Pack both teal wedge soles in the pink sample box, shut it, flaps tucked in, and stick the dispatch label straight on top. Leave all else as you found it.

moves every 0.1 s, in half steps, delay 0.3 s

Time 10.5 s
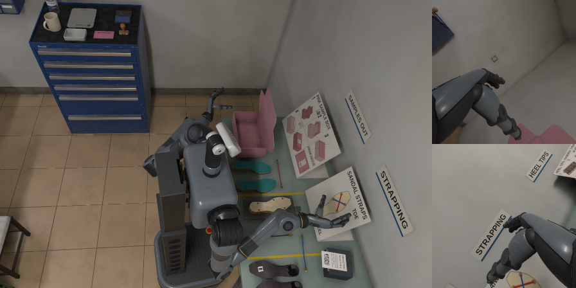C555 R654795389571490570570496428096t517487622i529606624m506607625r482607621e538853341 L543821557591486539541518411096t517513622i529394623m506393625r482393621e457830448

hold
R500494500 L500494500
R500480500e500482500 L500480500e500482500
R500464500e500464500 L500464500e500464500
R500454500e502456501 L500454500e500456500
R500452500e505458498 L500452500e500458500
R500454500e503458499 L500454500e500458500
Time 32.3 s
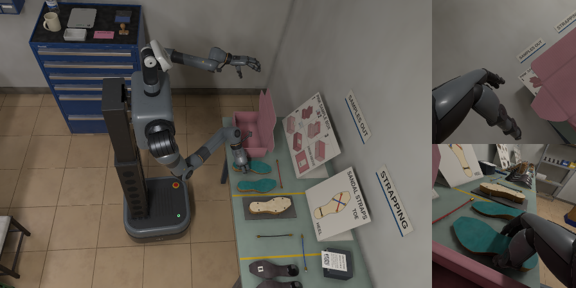C555 R577878483537593506509503400046t517515624i526577625m506577625r487540567e490835448 L575807597564577494424564507096t517513622i529394623m506393625r482393621e438797611

R498500499m500491498r500500497
R485482494t501522496i499489499m500489498r500500497
R469458491r500500497e481508482
R454434485t502521496r500500497e474510478
R445420482500498500500r500500497e468510477
R451416482500488500500e473508471
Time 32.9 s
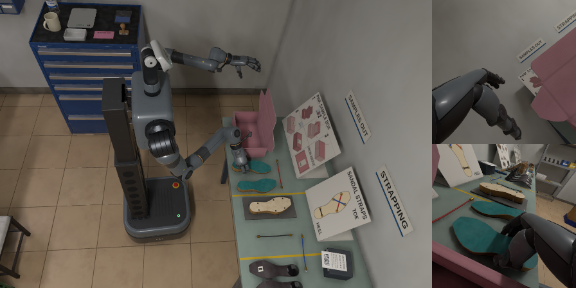C555 R576876483536593507509503400044t516516623i526576624m506576624r487541563e489836447 L576807597564577494424564507096t517513622i529394623m506393625r482393621e438797611

R465420485500476500500r500501497e484504462
R481432489500468500500
R492444493498464499500
R497454497498466499500t503521496m500488497r500501499
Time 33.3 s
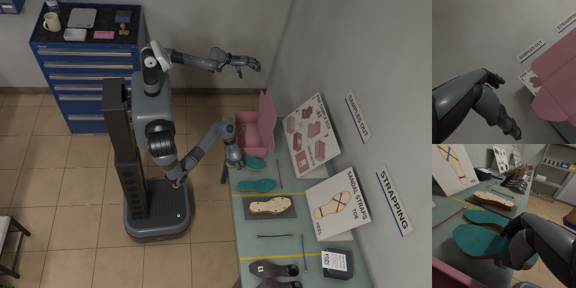C555 R565858479536593510516504401043t516516623i526575625m506576625r487541559e482838439 L575807597564577494424564507096t517513622i529394623m506393625r482393621e438797611

R499462497500470500500
R499476497500482500500
hold
hold
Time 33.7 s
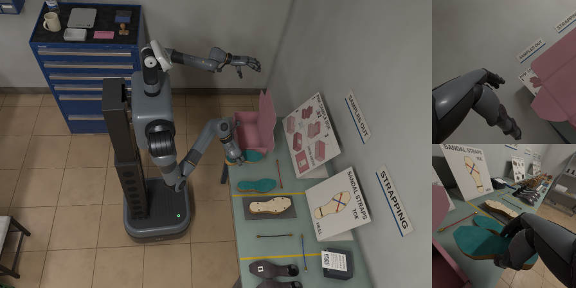C555 R563847478533593517538503408043t516516623i526575625m506576625r487542557e482838433 L576807597564577494424564507096t517513622i529394623m506393625r482393621e438797611

hold
R494494500502500490500
R487490500504498478500
R488488504506494472500
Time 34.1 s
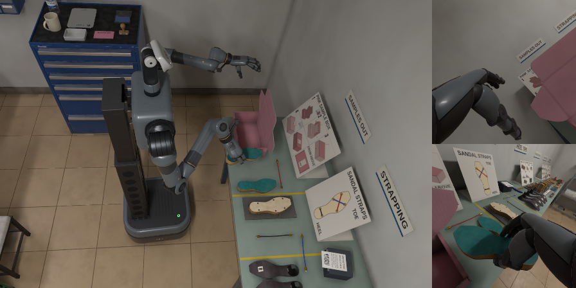C555 R563844478532593520545504411043t517516624i526575625m506576625r486542557e482838431 L576807597564577494424564507096t517513622i529394623m506393625r482393621e438797611

R494490511505486474500e486496456
R504494523504476484500e502494460
R516498532500468494500
R521500536501464498500
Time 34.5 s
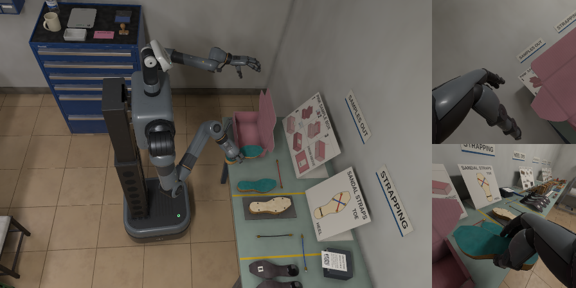C555 R561842479546585525550498414043t517516624i526575625m506576625r486542557e478838423 L575807597564577494424564507096t517513622i529394623m506393625r482393621e438797611

R521502536500462500500
R521500536500464500500
R522500538500464500500
R524504543500464500500e535488487
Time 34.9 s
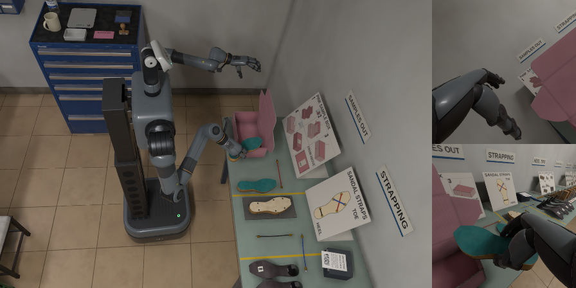C555 R565842487540584537571497430043t517516624i526575625m506576625r486542557e481836418 L576807597564577494424564507096t517513622i529394623m506393625r482393621e438797611

R529504549500464500500
R531504554500464500500
R532506557500464500500
R533506561502464501500
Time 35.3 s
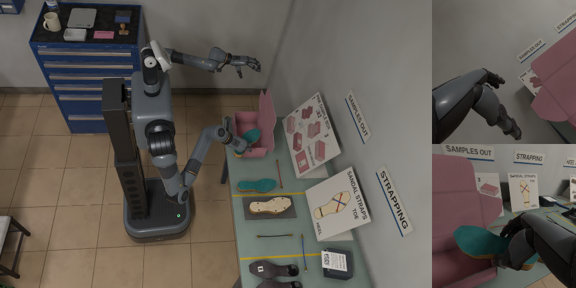C555 R570843497529584546587497451043t517516624i526575625m506576625r486542557e489834416 L576807597564577494424564507096t517513622i529394623m506393625r482393621e438797611

R534506562502464501500e553482511
R536506565501464498500e556478515
R537508565501466498500e556478521
R534508562500468500500
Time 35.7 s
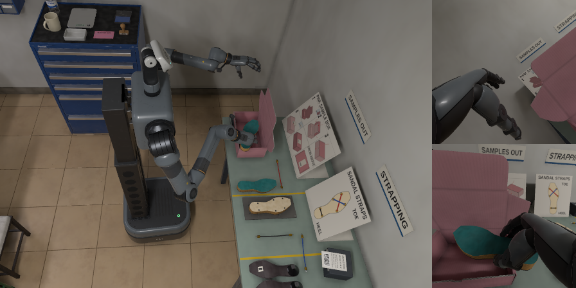C555 R576844509517584552596497474043t517516624i526575625m506576625r486542557e496832418 L576807597564577494424564507096t517513622i529394623m506393625r482393621e438797611

R527504553500472500500
R516500532502482501500
R505500510
hold
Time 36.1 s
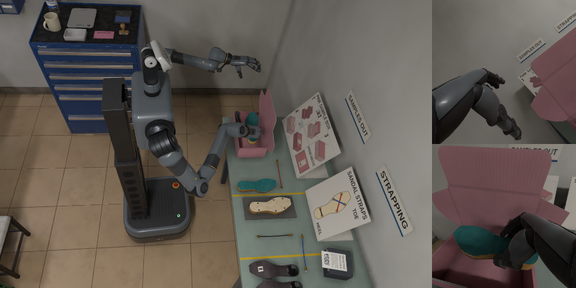C555 R584846524502584554600497501043t517516624i526575625m506576625r486542557e511826423 L576807597564577494424564507096t517513622i529394623m506393625r482393621e438797611

hold
R503528503500500496500
R506558507500498494500
R507576505500498496500
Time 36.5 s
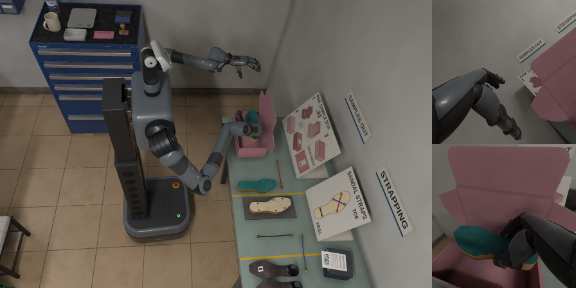C555 R585846525500584555600497504043t517516624i526575625m506576625r486542557e512825424 L576807597564577494424564507096t517513622i529394623m506393625r482393621e438797611

R503582503498500499500e487510512
R500586500496500500500
R500580500t502516498i500493499m500491498
R498564499497500501500t501506499i500498499m500497499
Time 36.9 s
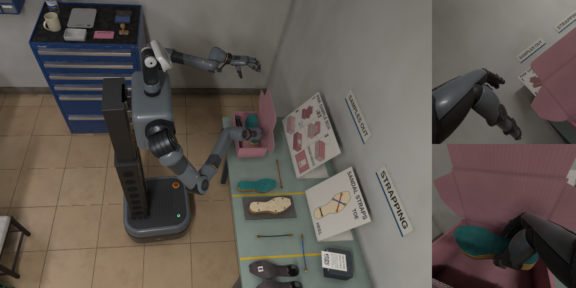C555 R586859527502584554600494505043t517516624i526575625m506576625r486542557e509827425 L576807597564577494424564507096t517513622i529394623m506393625r482393621e438797611

R500542500t500499500i500501500m500501500
R500522500500500500500t500499500i500501500m500501500
Rt500498500i500502500m500502500
Rt500498500i500502500m500502500
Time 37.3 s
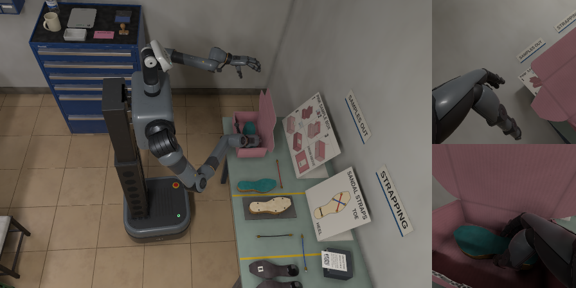C555 R586875526501585552600495505044t517515624i526575625m506576625r486542557e506829429 L576807597564577494424564507096t517513622i529394623m506393625r482393621e438797611

Rt500495500i501507500m500506500r500499502
Rt500495500i501507500m500506500r500497504
R499502497t500497500r500498508
R501496498r500499508
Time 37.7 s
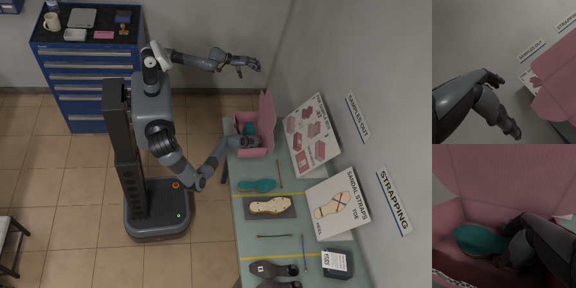C555 R586876527502585552600494505049t517513624i526578625m506579625r486542557e506830429 L575807597564577494424564507096t517513622i529394623m506393625r482393621e438797611

R503476499t500501500r500500507
R503446499r500501506e517488483
R498422495500502500500t500499500i500501500m500501500r500501503
R492406488501506503500r500501500
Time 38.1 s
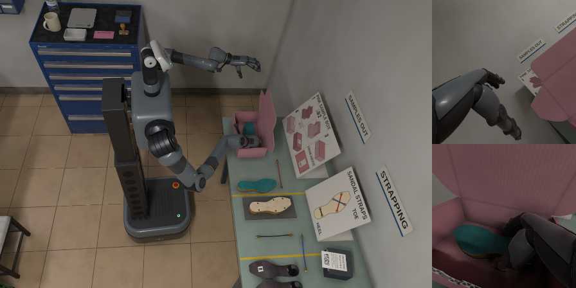C555 R586874527502585552600495505059t517509624i527584625m506584625r487540565e506830429 L576807597564577494424564507096t517513622i529394623m506393625r482393621e438797611

R484410475500514504500t500496500i500504500m500504500
R475428459502526507500
R474452445502534507500t500497500i500503500m500503500e469512480
R478474438500536504500e465514480
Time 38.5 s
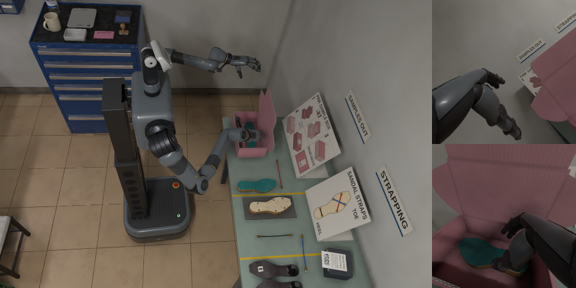C555 R584855524503585552600496500061t517508624i527586625m506586625r487541568e508828424 L576807597564577494424564507096t517513622i529394623m506393625r482393621e438797611

R482490435501536503500e458516482 L501500498
R487498433502536501500e455516483
R491502433503538499500e456514486
R491504433501538498500e457512488
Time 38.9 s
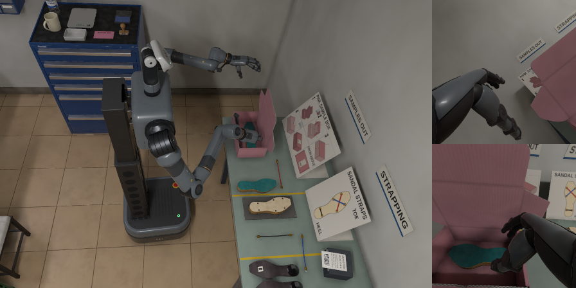C555 R580848511514585551596500474067t517505624i527588625m506588625r487541567e500831420 L576807597564577494424564507096t517513622i529394623m506393625r482393621e438797611

R489504432501538498500e460510492
R489504432500538500500
R491504433502536501500
R492504435503536499500
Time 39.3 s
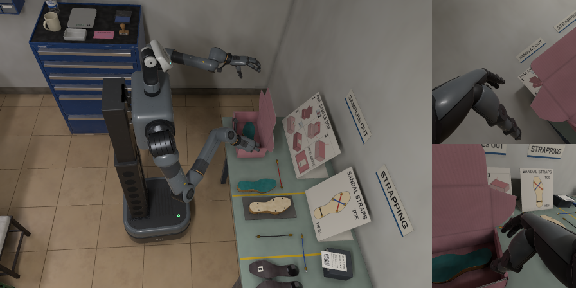C555 R578848496529584546585499448067t517505624i527589625m506589625r487541567e490834417 L576807597564577494424564507096t517513622i529394623m506393625r482393621e438797611

R492506435501538498500
R492506435500538500500e477504500
R494508436500538500500e481502499
R495514438499536502500e481504506
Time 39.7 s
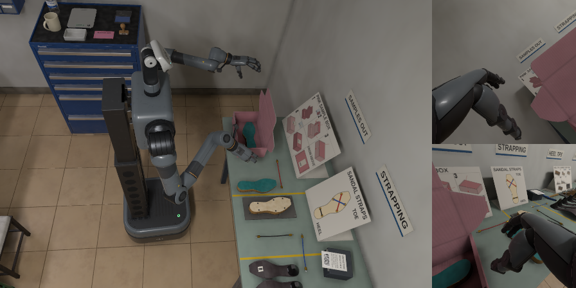C555 R576849481541583538568500426067t517505624i527589625m506589625r487541567e482835417 L576807597564577494424564507096t517513622i529394623m506393625r482393621e438797611

R497522439500536504500e483506511
R503528441500536504500e489506513
R506534445500536504500e494506517
R507540447500536506500e501504520
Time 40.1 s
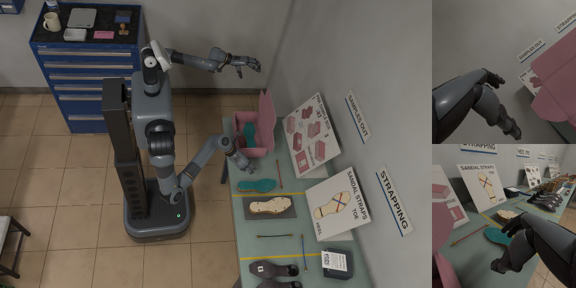C555 R575851468549583527548501412067t517505624i527589625m506589625r487541567e479836417 L576807597564577494424564507096t517513622i529394623m506393625r482393621e438797611

R509544452501534509500
R510542457501532509500
R506530468500524506500
R502514484
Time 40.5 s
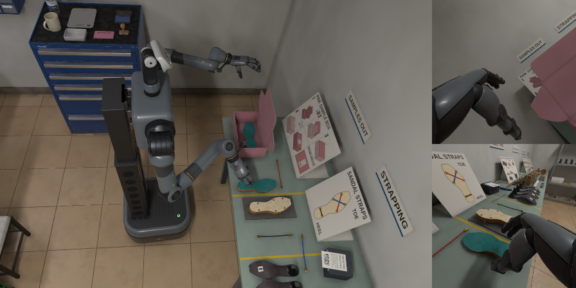C555 R576859456551585514522503402067t517505624i527589625m506589625r487541567e477837420 L576807597564577494424564507096t517513622i529394623m506393625r482393621e438797611

hold
hold
R500500500500500500500
R504508501499500504500
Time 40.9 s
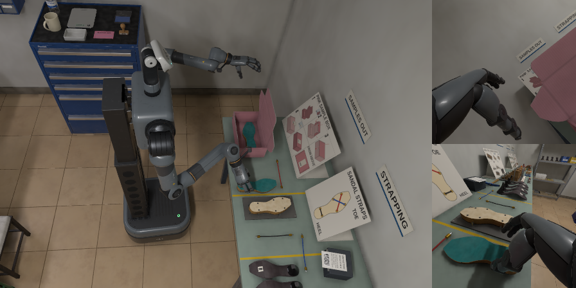C555 R578864450549587507508504400067t517505624i527589625m506589625r487541567e478838424 L576807597564577494424564507096t517513622i529394623m506393625r482393621e438797611

R514524503498500510500
R519538505500500517500t500501500i500499500m500499500
R521544506499500519500
R518540504499500515500t500505500i500495500m500495500
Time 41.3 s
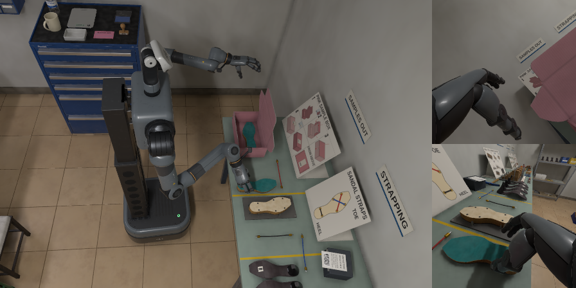C555 R578866450547588507508503400067t517505624i527589625m506589625r487541567e479838424 L576807597564577494424564507096t517513622i529394623m506393625r482393621e438797611

R513530500t500511500i499490500m500490500e518496503
R504518500t500512500i499488500m500488500
R500510500t500511500i499489500m500489500
R500506500t500497500i500495500m500494500
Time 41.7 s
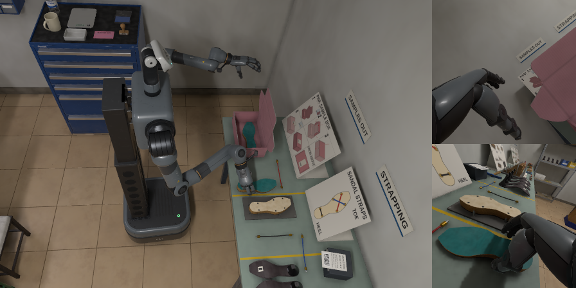C555 R582875451536593506507504400061t517508624i527585625m506585625r487541567e485837429 L576807597564577494424564507096t517513622i529394623m506393625r482393621e438797611

Rt500501500i500499500m500498499
Rt500512498i500496499m500495498r500500497
Rt501522496i500493498m500493497
Rt501524495i499491498m500491497r500500497
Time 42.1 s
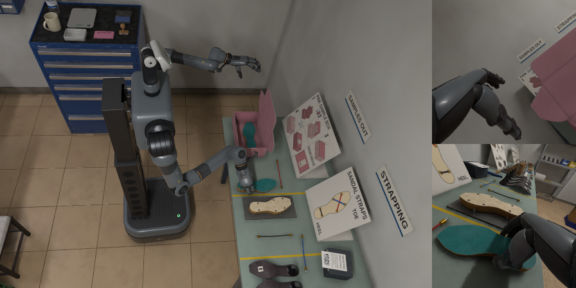C555 R582877451537593506507504400047t517512624i526575625m506576625r487541567e486837428 L576807597564577494424564507096t517513622i529394623m506393625r482393621e438797611

Rt502524495i499489498m500488497r500500497
Rt502523496m500487497r500500497
R498488499r500500497
R492466499r500500497
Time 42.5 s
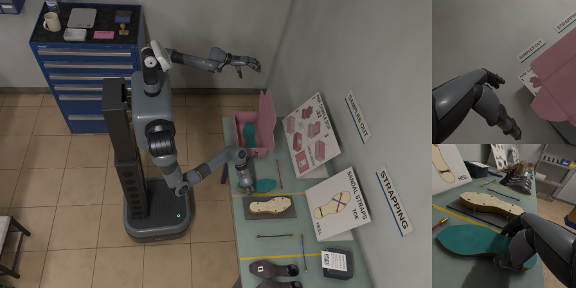C555 R582877451537593506507504400043t516516623i526575624m506577624r487541564e486837428 L576807597564577494424564507096t517513622i529394623m506393625r482393621e438797611

R485440499
R475418497500498500500r500501497
R472410496500492500500e494500483
R476418495500480500500e493496467
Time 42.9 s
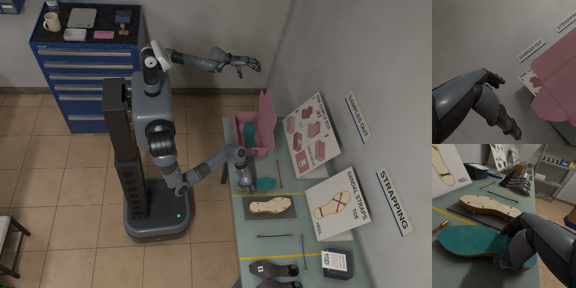C555 R581870451537593506507504400043t516516623i526575624m506576624r487541560e485837428 L576807597564577494424564507096t517513622i529394623m506393625r482393621e438797611

R482432496500468500500r500501498
R489446496500464500500
R491454496500466500500
R493458497500470500500
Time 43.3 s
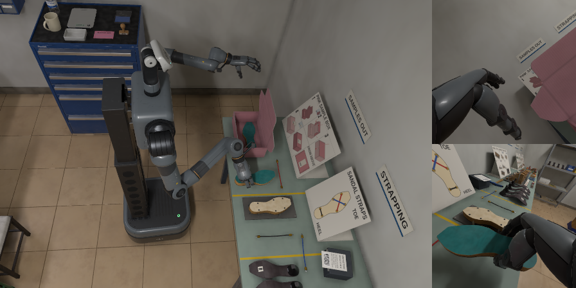C555 R576852450535593512522504403043t516516623i526575624m506576624r487542557e483836422 L576807597564577494424564507096t517513622i529394623m506393625r482393621e438797611

R494470500500478500500
R496486499498490499500
hold
R500500500500500500500
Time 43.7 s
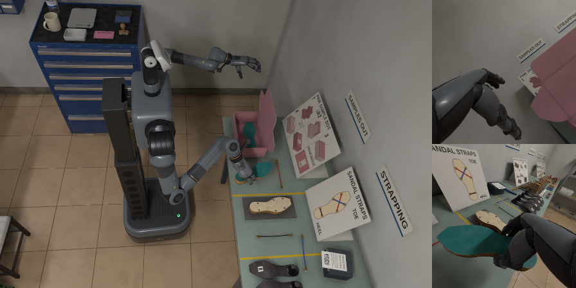C555 R574844450532593519542504409043t516516623i526575624m506576624r486543556e481835417 L576807597564577494424564507096t517513622i529394623m506393625r482393621e438797611

hold
R499498508500494500500
R498498523500482500500
R496498535500472500500t503523495m500488497
R493498542502466501500e499494480
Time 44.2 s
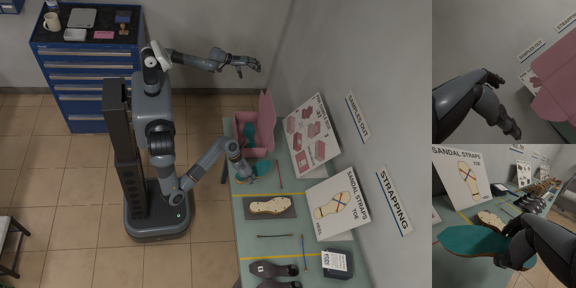C555 R574844450531593519545503411043t516516623i526575624m506576624r486543556e481835415 L576807597564577494424564507096t517513622i529394623m506393625r482393621e438797611

R493498547503462499500e502492477
R494498549501462498500
R497498554500462500500
R500500562500460500500
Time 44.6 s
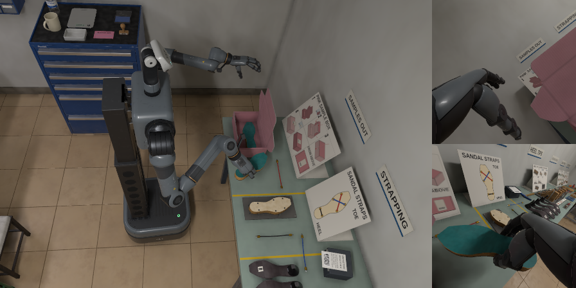C555 R573843458526593526563504423043t517516623i526575624m506576624r486543556e481834413 L576807597564577494424564507096t517513622i529394623m506393625r482393621e438797611

R504502568500462500500
R508502576500462500500
R513502586503462499500e545494517
R518504594503462499500e553492524
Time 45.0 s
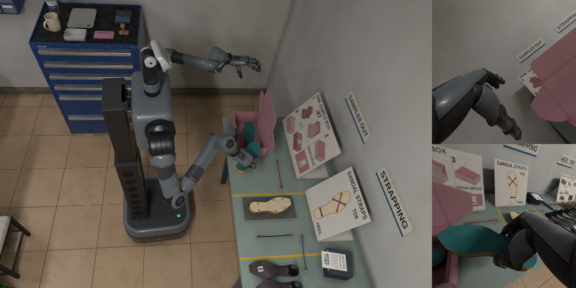C555 R572843471518593532583503444043t517516623i526575624m506576624r486543556e483833411 L576807597564577494424564507096t517513622i529394623m506393625r482393621e438797611

R524504601500464500500e559492537
R525504605500464500500e562490547
R526504608500466500500e558486550
R526504608503466499500e557482553
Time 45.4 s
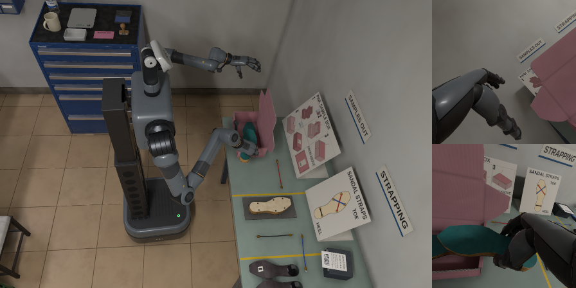C555 R576845494506593536596504474043t517516623i526575624m506576624r486543556e496832417 L576807596564577495424564507096t517513622i529394623m506393625r482393621e438797611

R526504602503468499500e553480552
R523504588500472500500e546478547
R517502564500480500500
R508500531503490499500
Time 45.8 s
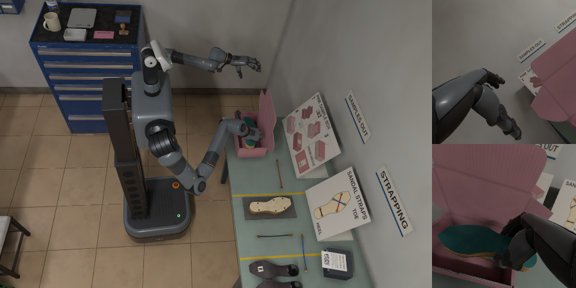C555 R580846515498593537600504497043t517516623i526575624m506576624r486543556e506829426 L576807597564577495424564507096t517513622i529394623m506393625r482393621e438797611

hold
R499498497
hold
hold
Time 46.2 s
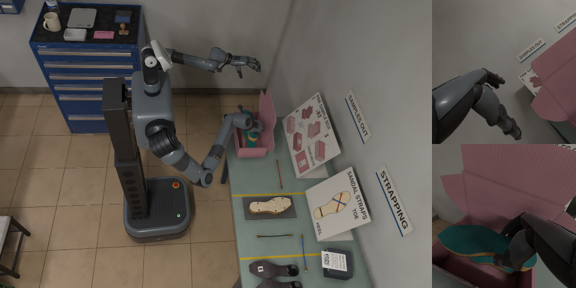C555 R583847526493593536600504509043t517516623i526575624m506576624r486543556e513825433 L576807597564577494424564507096t517513622i529394623m506393625r482393621e438797611

R502520501
R504540501
R503558499496500500500
R500566500491500501500
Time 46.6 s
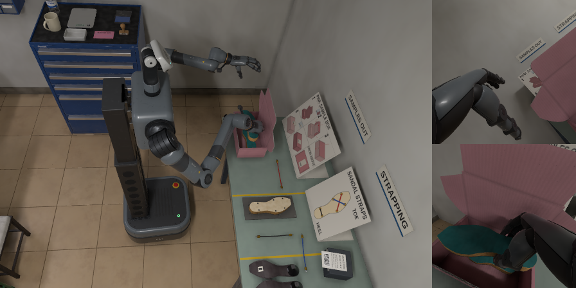C555 R583847526494593537600503509043t517516623i526575624m506576624r486543556e513826433 L576807597564577494424564507096t517513622i529394623m506393625r482393621e438797611

R499566502488500498500
R501560503488500498500t502517497i499492499m500491498
R499546502492500499500t501506500i500497500m500497500
R500528500t500499500i500501500m500501500
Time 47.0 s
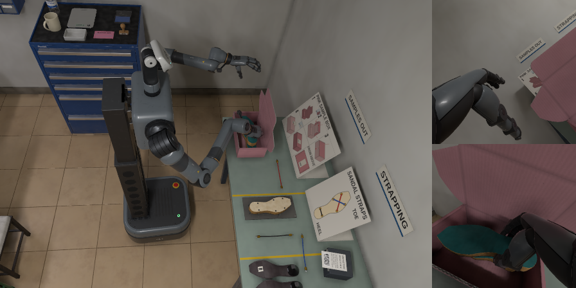C555 R584862526494595531600504509043t517516623i526575624m506576624r486543556e511827435 L576807597564577494424564507096t517513622i529394623m506393625r482393621e438797611

R498514499t500499500i500501500m500501500
Rt500499500i500502500m500502500
Rt500498500i500502500m500502500
Rt500495500i501506500m500505500r500499502
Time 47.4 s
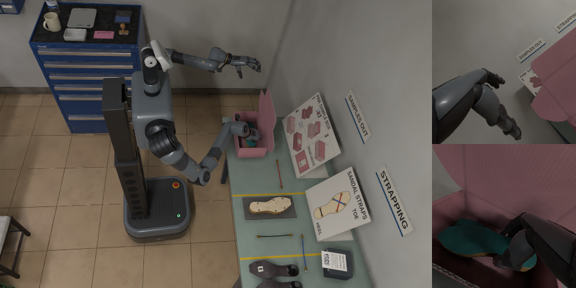C555 R584869526494596528600504509047t517514624i526577625m506578625r486543556e510828437 L576807597564577494424564507096t517513622i529394623m506393625r482393621e438797611

Rm500505500r500499505
R501496498t500497500i500505500r500498506 L504498484
R501490498r500498506e508496495 L511496459500498496500
R501472498r500499505 L519494432498494493500
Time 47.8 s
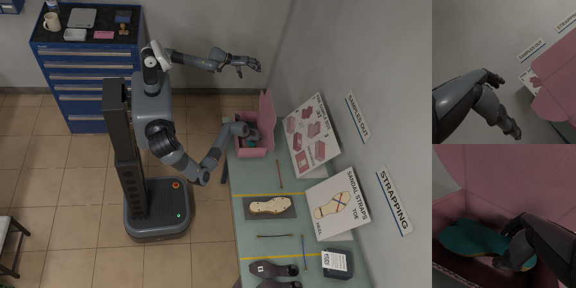C555 R584869526494596528600504509054t517511624i527581625m506581625r487542557e510828437 L576807597564577494424564507096t517513622i529394623m506393625r482393621e438797611

R501446498r500500504 L526492414499492491500
R500428487508500501500 L530490402500492489500
R498422471520500499500t500501500 L530492402500492489500
R498422454529500498500 L533492401500492489500
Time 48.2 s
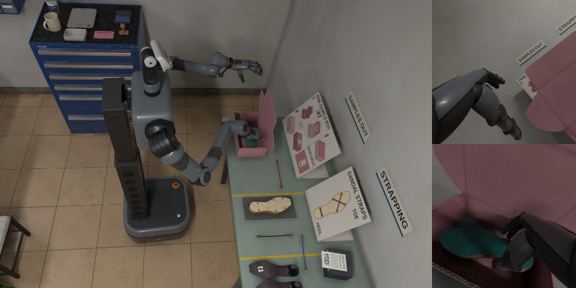C555 R584863526494596528600503509058t517509624i527584625m506584625r487540565e512827436 L580806584568574496427568504096t517513622i529394623m506393625r482393621e445812603

R498426442532502499500i500499500 L535494402500494487500e557558417
R504432431530504500500t500502500m500499500e473502434 L540498406500494487500e555548412
R512436423522504500500t500508500i500496500m500496499r500500499 L546504411500492489500e555540399
R518440419515504501500t500504500m500496500r500500501 L551508415500492487500e550532395
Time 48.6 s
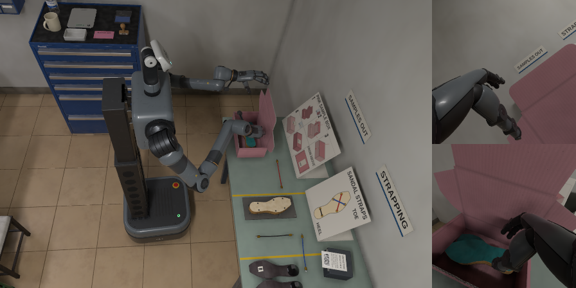C555 R584848519495590543600501509058t517509624i527584625m506584625r487540566e509828428 L586804565573568500432573500096t517513622i529394623m506393625r482393621e455825589

R518444417510506502500t500506500i500496500m500496500r500500499 L554512420502492488500e546518411
R521446416508506501500t500501500i500498500m500498500r500500501 L543522437501494492500e533506451
R525446415506504500500t500503500i500498500m500498500 L523534468e511500489
R540452427506502500500t500509499i500495500m500495499r500500498 L507534492499500497500e496500505
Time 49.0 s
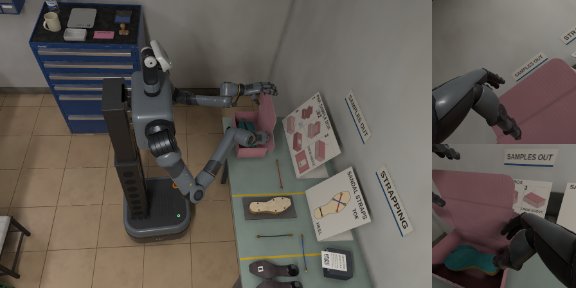C555 R587832500498582557600500504049t517515624i527580625m506580625r487540566e503826412 L598806544579561506439579496096t517513622i529394623m506393625r482393621e469835563

R564468449508496501500t500504500m500495500r500500501 L501516503
R578484467506492500500t500504500i500495500m500495500r500500501
R574498485504492501500t500498500i500498500m500499500
R551502496504494501500t500505499i500497499m500498499r500500499
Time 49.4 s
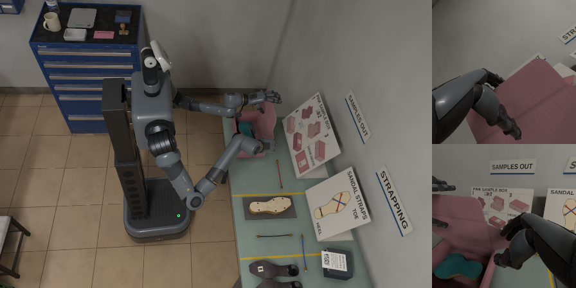C555 R596822485498579562600500504037t517521623i526575625m506575624r487540565e506822405 L601811539581559506441581495096t517513622i529394623m506393625r482393621e470835562

R521500501t500501500i500498500m500498500r500500499
Rt500505500i500497500
R497500501t501512498i500494499m500494499r500500498
Rt500501500i500499500m500499500r500500501
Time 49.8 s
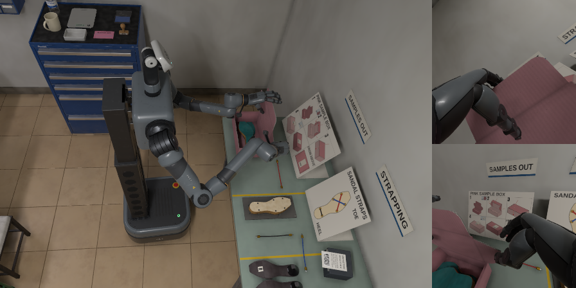C555 R607821483494577564600501509032t517523623i526572624m506572624r487540566e513818407 L602811540581559506441581495096t517513622i529394623m506393625r482393621e470835562

Rt499495501i500502501m500501501r500500501 L496504500
Rt499492501i500503501 L484506503
L473508505
L467508507
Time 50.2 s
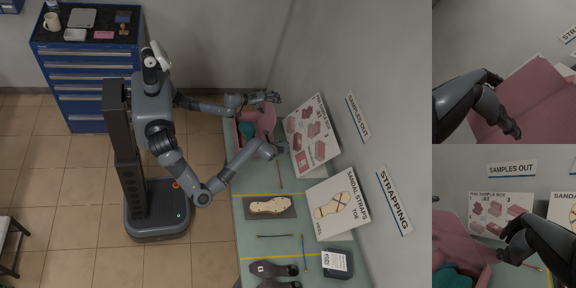C555 R607822483494577564600500509027t517527623i526570624m506570624r487540566e513818407 L601811540581559506441581495096t517513622i529394623m506393625r482393621e470835562

L464510504501500498500
L461510500
L460514500501498498500
R500500500 L458520499502498494500
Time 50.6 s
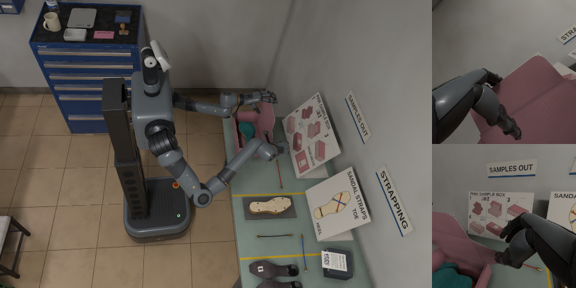C555 R607821483494577564600500509032t517522623i526571625m506571625r487540567e513818407 L594813540581558506442581495096t517513622i529393623m506393625r482393621e463837562

L461522500502498490500i500504501e445508469
L471526502500500487500i499505502e449506464
L480532501499500485500i499506502e458502465
L487540501501500485500e471498504
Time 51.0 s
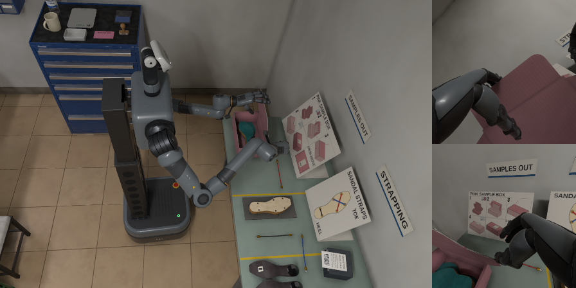C555 R607821483494577564600500509032t517522623i526571625m506571625r487540567e513818407 L586815540583555507445584496096t517513622i529390622m506393625r482393621e454838559

L494546500501500485500i499509503e491492559
L499550502502500484500i499512505
L507558503503502480500i498515506
L513566505504502478500i498518507
